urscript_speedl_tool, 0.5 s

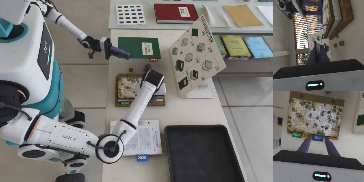R 88 802 517, -1 97 26, 100 0 4, 60. L -16 760 785, 92 1 -39, -1 100 -1, 16. Base. Camera 1656, 4 81 58, 100 -5 0

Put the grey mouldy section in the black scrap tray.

speedl(in_tool([0.003, 0.000, 0.022, 0.00, 0.00, 0.00]), a=5) # right
rq_move(216) # right
speedl(in_tool([0.000, 0.000, 0.000, 0.00, 0.00, 0.00]), a=5) # left
rq_move(255) # left
set_base([0.000, 0.000, 0.000])
